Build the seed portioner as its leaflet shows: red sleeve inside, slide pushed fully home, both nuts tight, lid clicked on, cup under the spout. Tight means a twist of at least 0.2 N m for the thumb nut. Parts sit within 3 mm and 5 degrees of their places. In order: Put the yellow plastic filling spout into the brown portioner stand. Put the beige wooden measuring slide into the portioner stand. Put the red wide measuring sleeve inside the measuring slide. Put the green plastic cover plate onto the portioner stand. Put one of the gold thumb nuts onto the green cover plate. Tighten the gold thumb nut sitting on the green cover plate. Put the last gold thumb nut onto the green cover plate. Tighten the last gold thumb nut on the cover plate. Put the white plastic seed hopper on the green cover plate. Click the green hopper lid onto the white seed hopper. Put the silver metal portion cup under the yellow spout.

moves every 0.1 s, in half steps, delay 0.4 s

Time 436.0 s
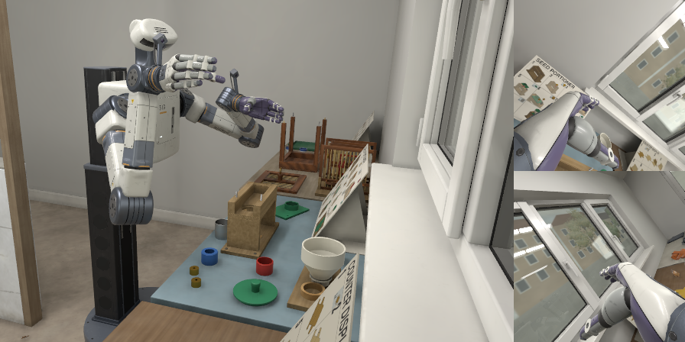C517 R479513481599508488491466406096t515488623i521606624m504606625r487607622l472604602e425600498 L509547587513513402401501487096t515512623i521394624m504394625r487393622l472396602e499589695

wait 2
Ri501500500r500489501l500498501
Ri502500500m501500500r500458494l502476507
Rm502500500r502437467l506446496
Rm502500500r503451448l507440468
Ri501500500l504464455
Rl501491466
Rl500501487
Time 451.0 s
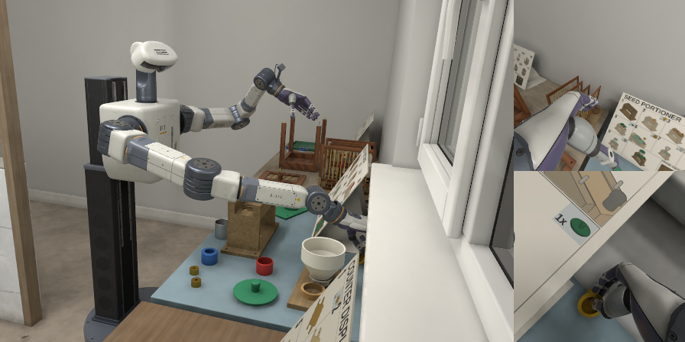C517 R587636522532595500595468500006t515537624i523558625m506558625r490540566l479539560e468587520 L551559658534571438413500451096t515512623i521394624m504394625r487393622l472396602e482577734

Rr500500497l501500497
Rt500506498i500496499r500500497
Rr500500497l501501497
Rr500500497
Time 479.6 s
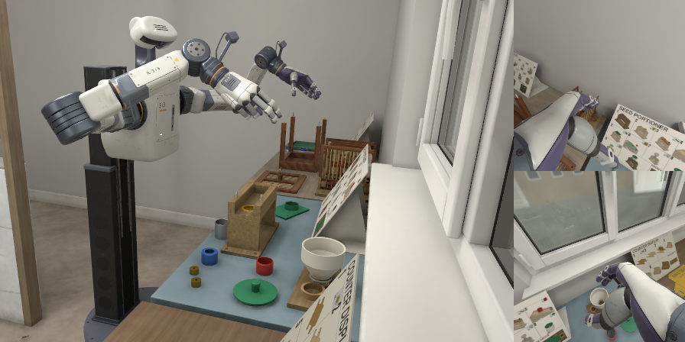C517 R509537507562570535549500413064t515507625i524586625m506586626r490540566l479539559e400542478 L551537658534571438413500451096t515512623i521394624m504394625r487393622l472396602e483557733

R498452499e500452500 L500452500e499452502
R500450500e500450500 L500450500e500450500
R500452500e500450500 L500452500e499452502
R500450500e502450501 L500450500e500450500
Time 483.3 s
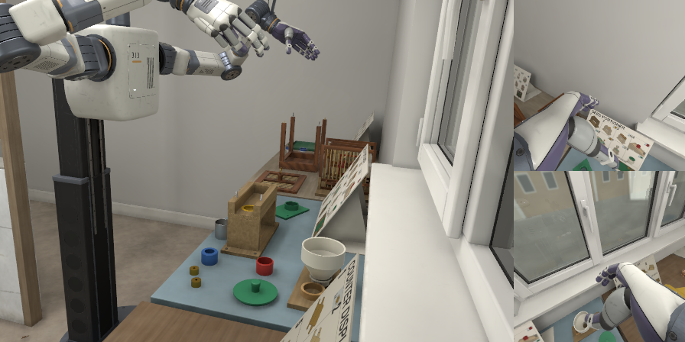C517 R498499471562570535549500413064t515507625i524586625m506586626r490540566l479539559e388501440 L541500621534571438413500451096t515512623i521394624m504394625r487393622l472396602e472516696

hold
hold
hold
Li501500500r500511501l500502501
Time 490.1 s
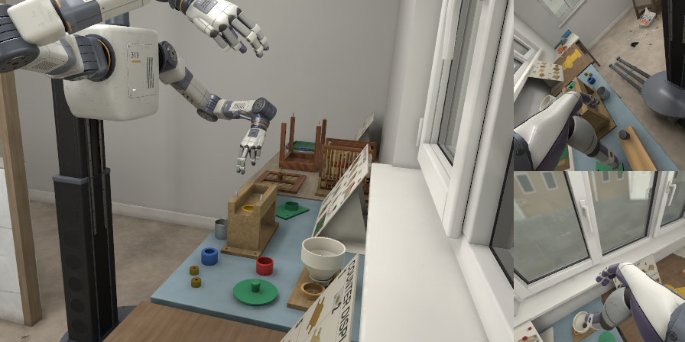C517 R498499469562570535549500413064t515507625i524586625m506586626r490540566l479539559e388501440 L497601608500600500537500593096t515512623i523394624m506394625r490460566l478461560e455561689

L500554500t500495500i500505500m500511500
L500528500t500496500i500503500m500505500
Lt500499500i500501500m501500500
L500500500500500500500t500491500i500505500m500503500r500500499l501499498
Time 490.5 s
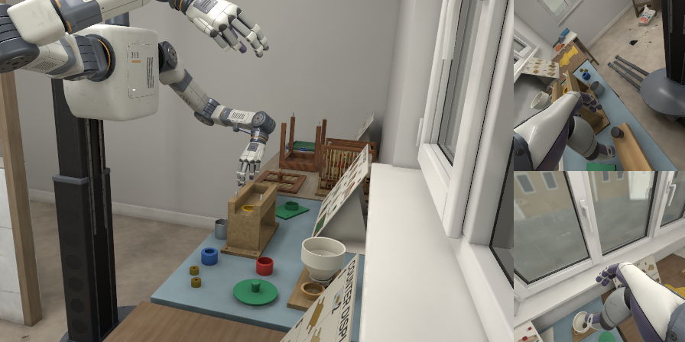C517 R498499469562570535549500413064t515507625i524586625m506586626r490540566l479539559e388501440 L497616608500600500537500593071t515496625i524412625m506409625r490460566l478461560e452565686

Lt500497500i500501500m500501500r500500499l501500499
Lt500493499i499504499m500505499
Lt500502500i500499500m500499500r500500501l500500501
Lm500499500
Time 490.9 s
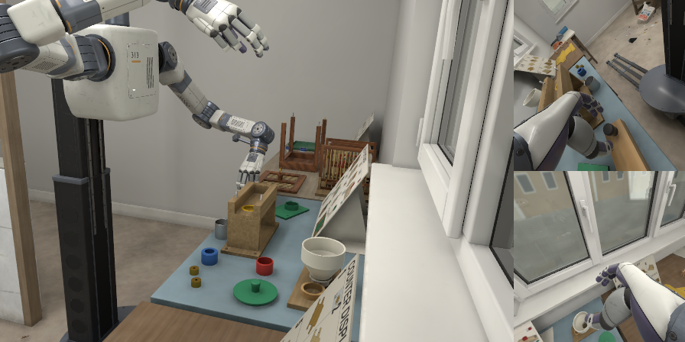C517 R498499469562570535549500413064t515507625i524586625m506586626r490540566l479539559e388501440 L497623608500600500537500593056t515490624i524419625m506418625r490460566l478461560e451568685

hold
Li500499500
hold
hold
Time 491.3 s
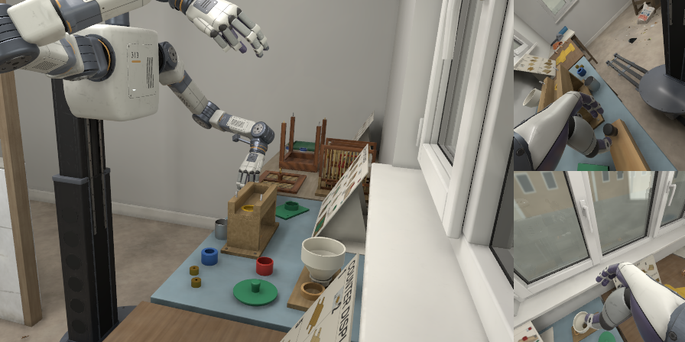C517 R498499469562570535549500413064t515507625i524586625m506586626r490540566l479539559e388501440 L497623608500600500537500593048t515484624i524421625m506421625r490460566l479461560e451567685

L503522499t500495500i500505500m500505500
L503544499
L502552501t500495500i500505500m500505500
L502540501t500496500i500505500m500505500
L500524500t500496500m500505500
Lt500499500i500501500m500501500
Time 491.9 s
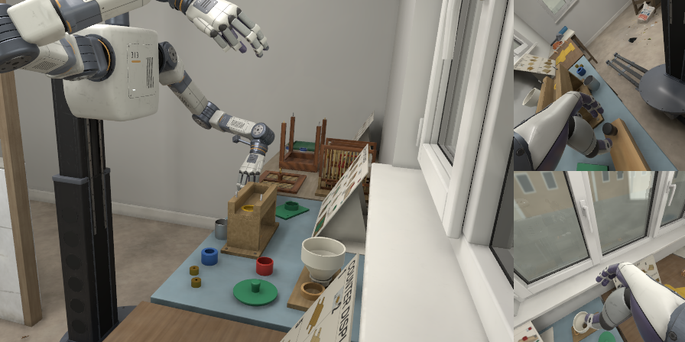C517 R498499469562570535549500413064t515507625i524586625m506586626r490540566l479539559e388501440 L497626608500600500537500593047t515484625i524423625m506422625r490460567l479461560e451568684

Lt500492498i500504499m500503499r500500498l500500499
Lt500499500i500501500m501500500r500500499l501500500
Lt500494499i500503499m500503499r500500499l500500499
L500502500t500498501i500503501m500504501r500500501l500500501
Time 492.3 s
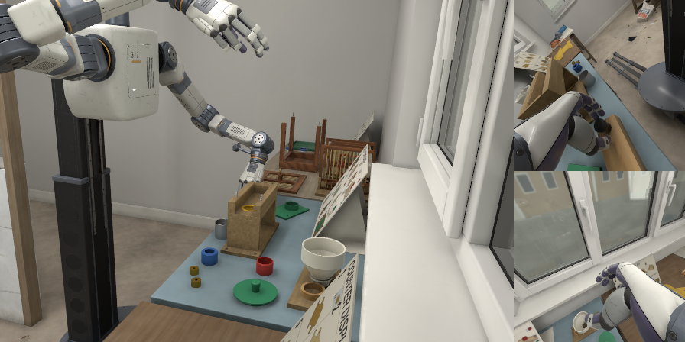C517 R498499469562570535549500413064t515507625i524586625m506586626r490540566l479539559e388501440 L498633608500600500537500593036t515479625i524428625m506429625r490460567l479461560e451571682

L500506500t500497501
L500508500t500497500i500504500m500504500
Lt500495500i500506500m500505500
L500502500t500495500i500506500m500505500l500500499
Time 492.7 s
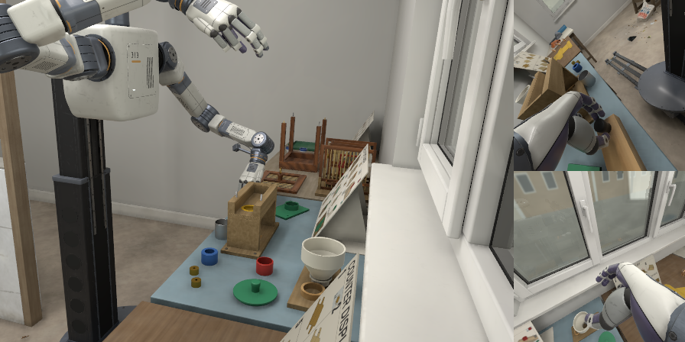C517 R498499469562570535549500413064t515507625i524586625m506586626r490540566l479539559e388501440 L498633608500600500537500593029t515474624i524431625m506430624r490460565l479461559e450571682

Lt500501500i500505500m500505500
Li500506500m500505500
Lt500494498i499503499m500502499
Lt501482495i499506497m500505497r500500497l501500498
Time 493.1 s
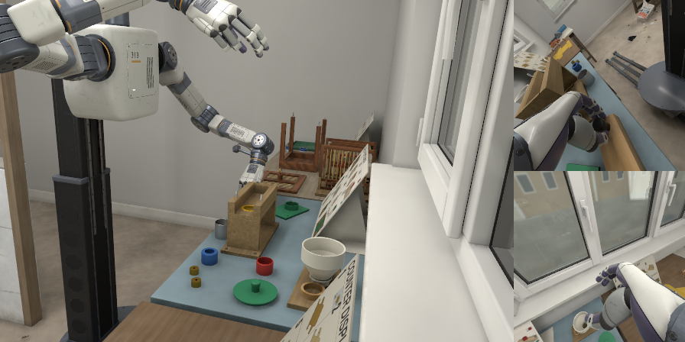C517 R498499469562570535549500413064t515507625i524586625m506586626r490540566l479539559e388501440 L498634608500600500537500593020t515471625i524437626m506436625r490460566l478461560e450571682

Lt502473491i498509496m499508495
Lt503473490i498512495m499510495r500500497l501499497
Lt503475491m499511495r500500497
Lr500500497l501500498
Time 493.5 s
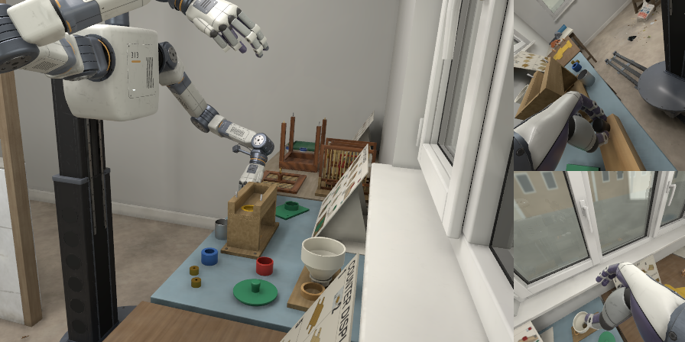C517 R498499469562570535549500413064t515507625i524586625m506586626r490540566l479539559e388501440 L498634608500600500537500593016t515471624i524440626m506440625r490460566l478461559e450571681

L498496499t502479493i498511497m500510496r500500497l500500498
L498474499504500497500t502483495i498508498m500508497r500500497l500500498
L498450495506500497500l500500498
L492428480509500496500i498508497r500499497l500499498
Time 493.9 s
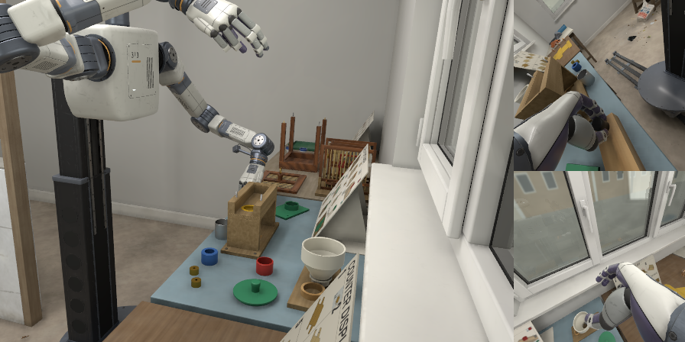C517 R498499469562570535549500413064t515507625i524586625m506586626r490540566l479539559e388501440 L498634608500600500537500593013t515468624i524440625m506439625r490460562l479460556e450571682

L482416461508498498500t502480493i498509497l500499498
L472412442t502477492i498510496m500509496
L466412427503498499500t502475491i498511496m500510496r500499499l500499499
L463416421t502474490m500511495
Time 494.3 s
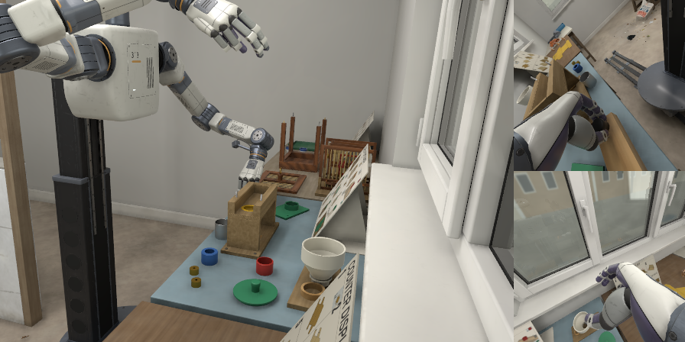C517 R498499469562570535549500413064t515507625i524586625m506586626r490540566l479539559e388501440 L497628608501600503537497593014t515469625i524440625m506439625r490460559l479460553e451569683

L463416421500496500500r499499499
L465416422r499498499
L466418420500496500500
L472422412
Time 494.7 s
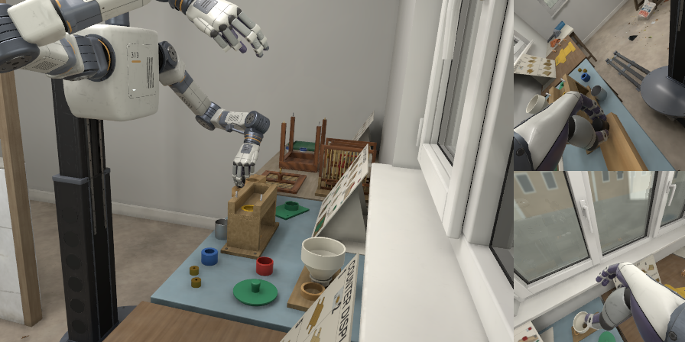C517 R498499469562570535549500413064t515507625i524586625m506586626r490540566l479539559e388501440 L492611596502600506536494593014t515469625i524441625m506440625r490459557l478458551e455568681

L481430404502496501500
L496442393
L510456392503496499500
L524470388501496498500
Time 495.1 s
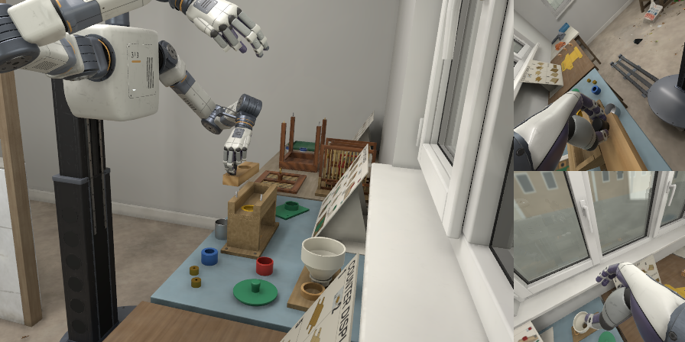C517 R498499469562570535549500413064t515507625i524586625m506586626r490540566l479539559e388501440 L485595580502600505534494594014t515469624i524441625m506439625r490457556l478458551e463570671

L534484389501496498500
L540492387500496500500e524486391
L543500394500496500500
L538520407
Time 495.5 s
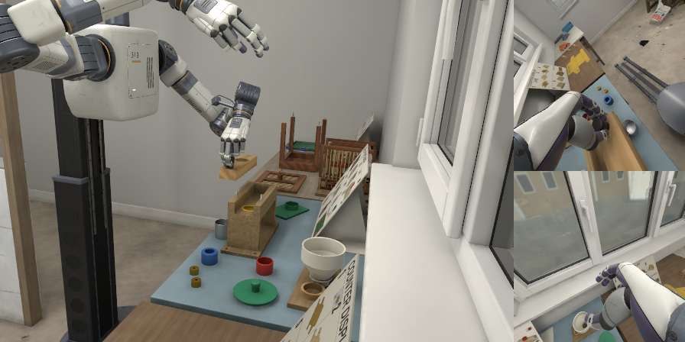C517 R498499469562570535549500413064t515507625i524586625m506586626r490540566l479539559e388501440 L485584559502600506531494595014t515469624i524441625m506439625r490457556l478458551e473570650

L531538428499496497500
L517550459
L508546486
L501530503
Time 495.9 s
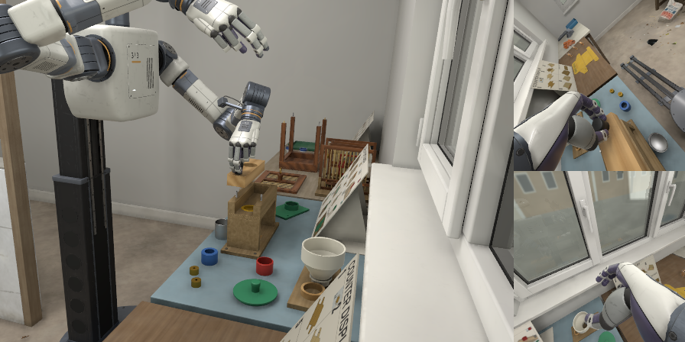C517 R498499469562570535549500413064t515507625i524586625m506586626r490540566l479539559e388501440 L493583537501600506529494596014t515469624i524441625m506439625r490457556l478458551e479567629

L500512504
hold
hold
hold
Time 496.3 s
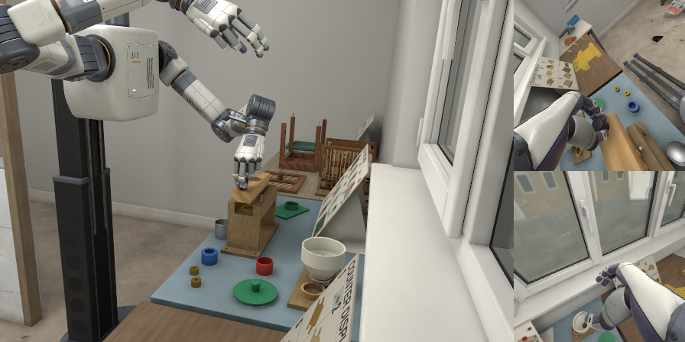C517 R498499469562570535549500413064t515507625i524586625m506586626r490540566l479539559e388501440 L496592529502600506527494596014t515469624i524441625m506439625r490457556l478458551e478567621

hold
hold
L500504500506502497500
L498512499509502496500
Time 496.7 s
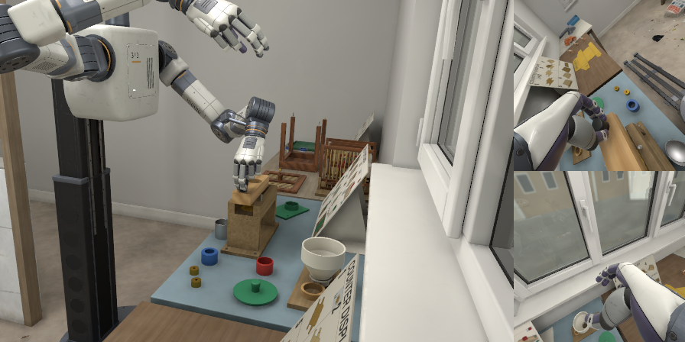C517 R498499469562570535549500413064t515507625i524586625m506586626r490540566l479539559e388501440 L496593529502600505527494596014t515469624i524441625m506439625r490457556l478458551e478568622

L498520499507502495500
L498524499
L500530500503500499500
L499534502
L501534507
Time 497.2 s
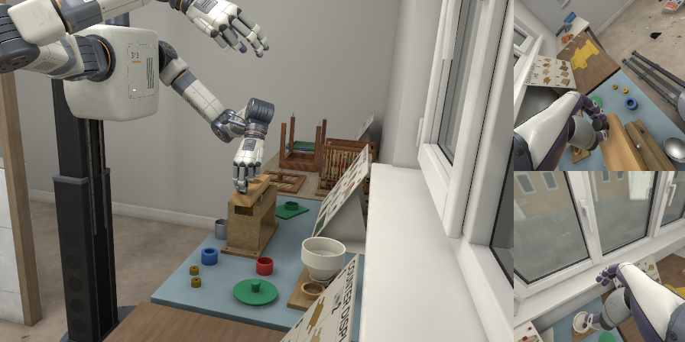C517 R498499469562570535549500413064t515507625i524586625m506586626r490540566l479539559e388501440 L496595529504600509528491596014t515469624i524441625m506439625r490457556l478458551e478567621

L502526513
L506514519
L506502519
L504498514
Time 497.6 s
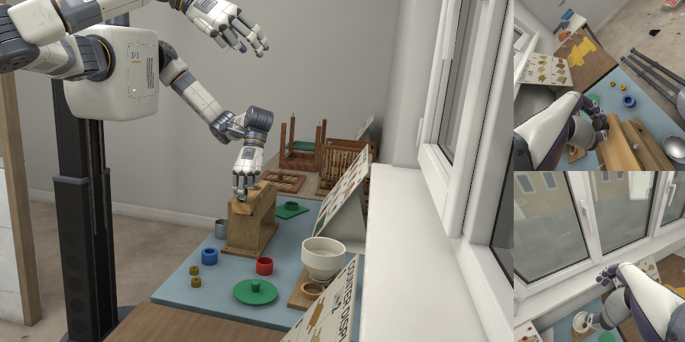C517 R498499469562570535549500413064t515507625i524586625m506586626r490540566l479539559e388501440 L496601530504599510528490595014t515469624i524441625m506439625r490457556l478458551e476569621

L501500507
hold
hold
hold
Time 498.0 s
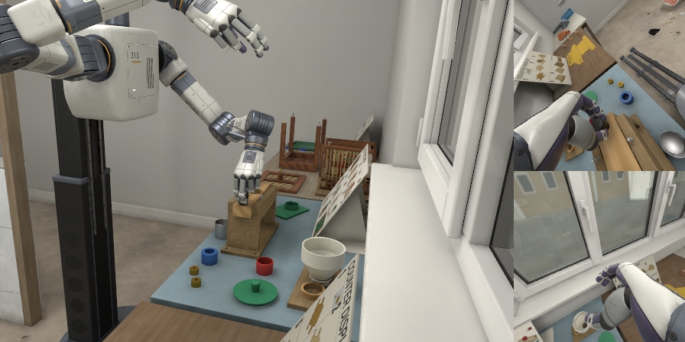C517 R498499469562570535549500413064t515507625i524586625m506586626r490540566l479539559e388501440 L497603532504599509528490595014t515468624i524440625m506438625r490457556l478458551e476570624

hold
Li498513495
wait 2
Ri499501500m500499499
Rt500495500i497506501m500488496
Rt500489500i495513500m499470482
Rt500484499i494513499m500464464
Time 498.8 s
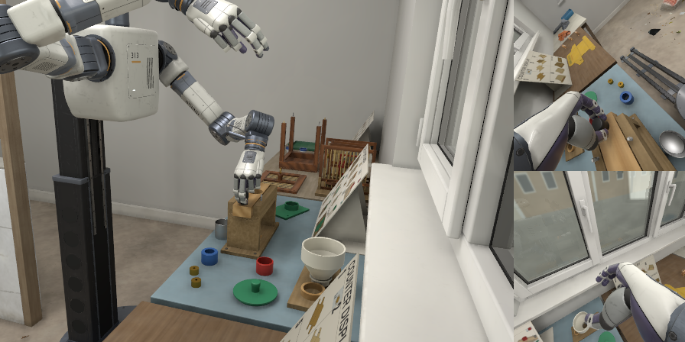C517 R498499469562570535549500413064t515507625i524586625m506586626r490540566l479539559e388501440 L497604532504600509528490595013t515468624i525440625m506438625r490457556l478458551e475570624

Rt500486498i494512497m501474461
Ri496507498m501488473
hold
Ri500501500m500499494
Rm500500496
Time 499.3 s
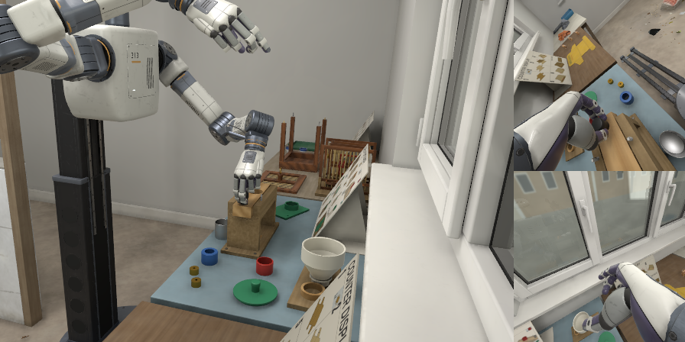C517 R498499469562570535549500413066t515496625i519598626m505555605r490540566l479539559e388501440 L497604532504599509528490595013t515468624i525440625m506438625r490457556l478458551e475570624

hold
hold
hold
hold
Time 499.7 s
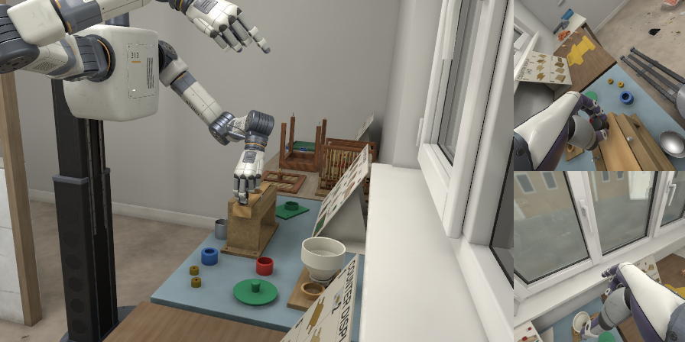C517 R498499469562570535549500413071t515488623i515606624m506543577r490540566l479539559e388501440 L497604532504599509528490595013t515468624i525440625m506438625r490457556l478458551e475570624

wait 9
L499498502500500500500
hold
hold
L499498502503500499500
L500498500501500498500
L500498500500500500500
hold
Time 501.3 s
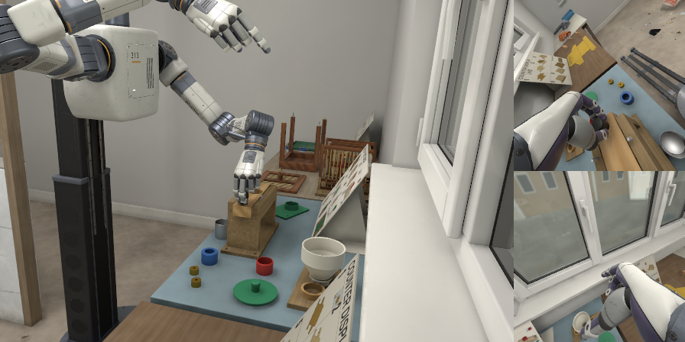C517 R498499469562570535549500413071t515488623i515606624m506543575r490540566l479539559e388501440 L497603532504600508528491595013t515468624i525440625m506438625r490457556l478458551e475571624

hold
R502542508499498502500t501506501i500494501 L501500503503500499500t502479492i497511496m500511495
R502586517498494504500t501510502i500490502 L500502504t501491497i499504498m500505498
R504614522498492504500t500509501i500491501 L502502505t500501500i500499500m500499500
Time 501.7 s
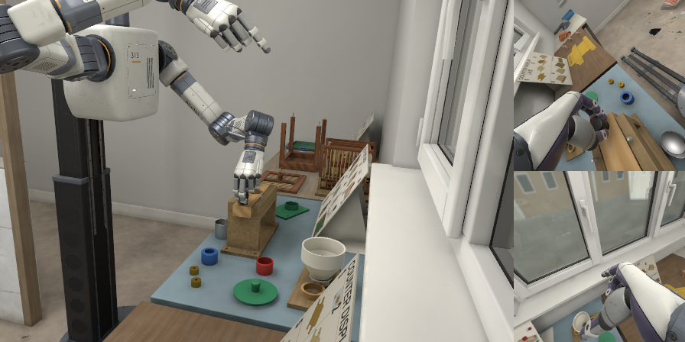C517 R498499469562570535549500413071t515488623i515606624m506543575r490540566l479539559e388501440 L497604532505600508528491596013t515468624i525441625m506438625r490457556l478458551e475571625

R504616522496492503500t500506500i500493500 L500500504t500503500i500498500m500497500
R505618525496494503500t499500500i500499500 L500496504502500501500t500504500i500496500m500496500
R505616525498494504500t500506501i500494501m500500499r500500499 L501490503t500514500i501486500m500487500r500501504l501502502
R505616525498492504500t500502500i500499500r499500500e503520499 L501460503t500512500i500484500m500486500l500501502
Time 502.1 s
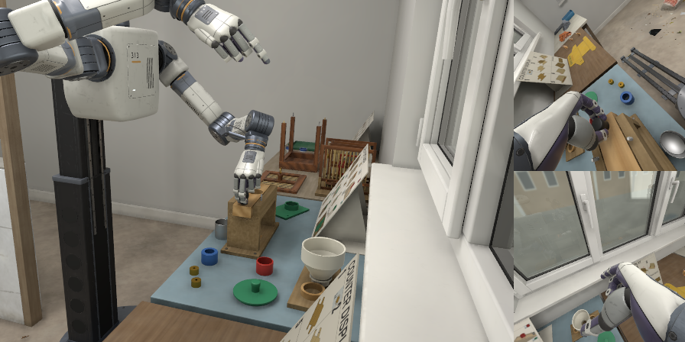C517 R498507471561571535550500414063t515494624i515599625m506543575r490540566l479539559e387504440 L497604532505600508528491595014t515468624i524440625m506438625r490457556l478458551e475571625

R506618523498492504500e510518498 L503428506501494503500t500507500i499491500m500492500r500502506l500502505
R506618523498492504500 L515400526499478506500i499499500m500499500r500500504l500500504
R506618523498494504500 L529394552498458512500i499502500m500502500r500499503l501500502
R505614525496494503500r501500500 L541394572497444519500m500502500r500500502l501500502
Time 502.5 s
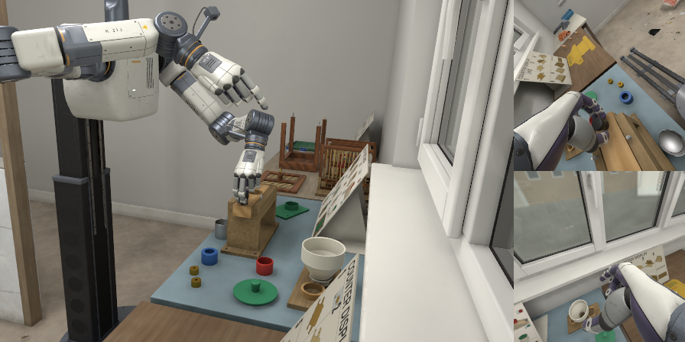C517 R499531476557573537554499416054t515499625i515593626m506543574r490540566l479539559e386509439 L497603533504600509528490595028t515475624i525433625m506431625r490457557l478459552e476570625

R505616525495494504500 L547400582495438522500l500500502
R505616525497492505500e534530505 L548412585493436521500r500500501
R506618523498492504500 L547424586491434520500r500501501l500500501
R506616523496492503500 L544440587488434518500
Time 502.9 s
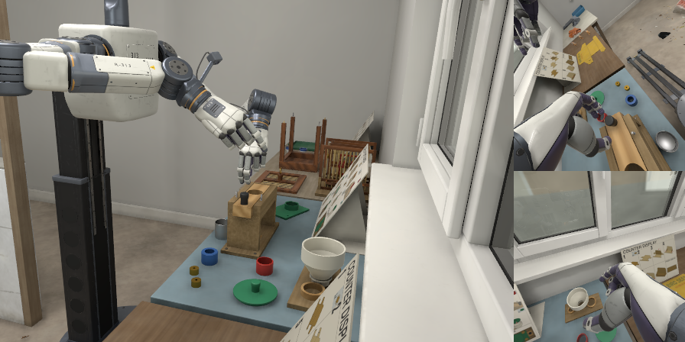C517 R500554480553575539559500419052t515501624i515592625m506543574r489540566l479539559e388514439 L499586538499600508515492599043t515482624i524424625m506423625r490458563l478460556e480566628

R506616523498494504500 L544454587483434516500r500501501
R506616523498494504500 L543468589480434512500r500500501l501501501
R506616523498494504500e539554521 L543480589479434509500r500500501
R503618524495492504500e540554523 L542488591477434508500
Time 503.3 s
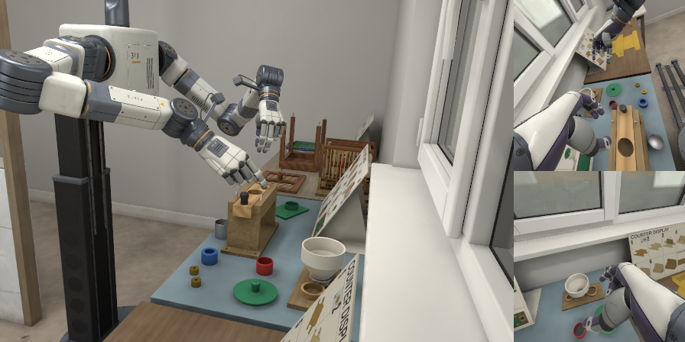C517 R501578485549577540563500422052t515501624i515592625m506543574r490540566l479539559e395521440 L508567555483598499471496596042t515482624i524425625m506425625r490459564l478460558e481564639

R507612524496494503500e538556527 L540496587478436507500e443532556
R516608529498496504500e541562533 L540502587477436506500e439534547
R526596532499498502500e545562540 L540502587477436506500e436532539
R527574530e539550537 L540504587477436506500
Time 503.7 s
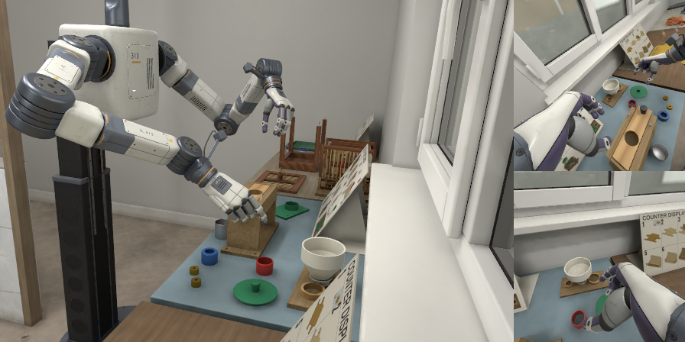C517 R502602490545579541567500426052t515501624i515592625m506543574r491540566l479539559e402532444 L517559572479595476431503573042t515482624i524425625m506425625r490460566l479461559e475567654

R522552523 L539502589477434506500
R512524511 L536502585478436504500
R504508505 L537502583476436503500
L535502578478438504500
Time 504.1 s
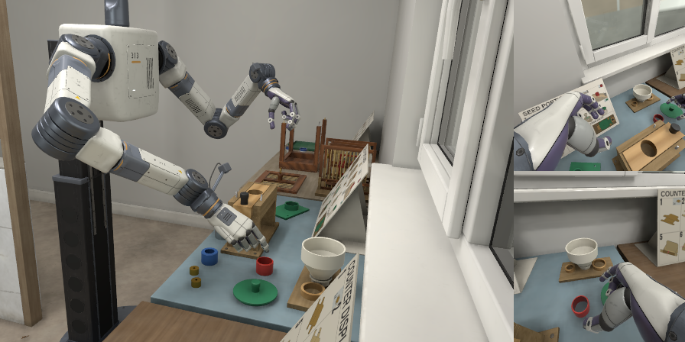C517 R505623496542581541570500428052t515501624i515592625m506543574r491540566l479539559e411543450 L525559588491588454407509535042t515482624i524425625m506425625r490460566l479461560e463574664

L534504573478440504500
L528504563482450504500
L521504545486462504500
L514502525492478502500
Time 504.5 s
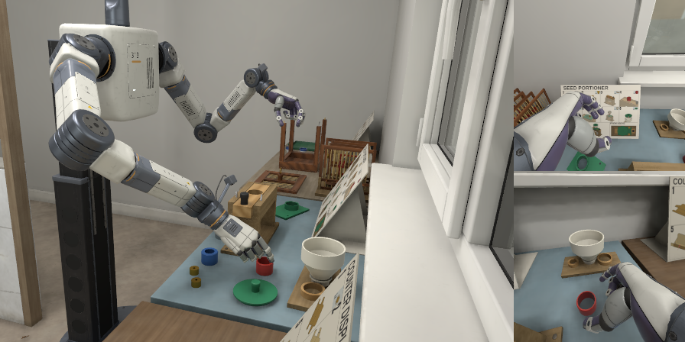C517 R508630499542581541570500428052t515501624i515592625m506543574r491540566l479539559e415549454 L534559606513579440401508489042t515482624i524425625m506425625r490460566l479461560e453579667

hold
hold
hold
hold
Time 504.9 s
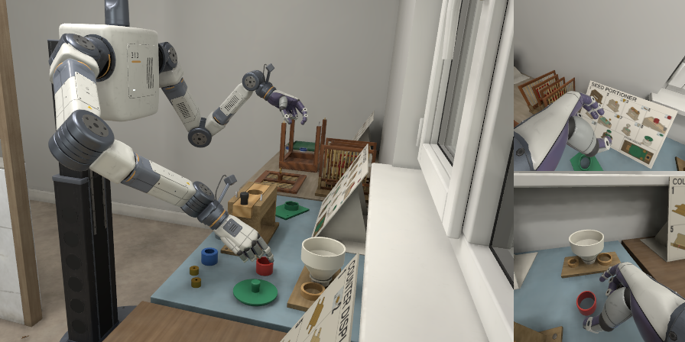C517 R508630499542581541570500428052t515501624i515592625m506543574r491540566l479539559e415549454 L540559619532571438411501455042t515482624i524425625m506425625r490460566l479461560e448583663

R511518508t500505500i500494500
R520536518
R523544521t500505500i500494500 L500500500
R520536518t500505500i500496500
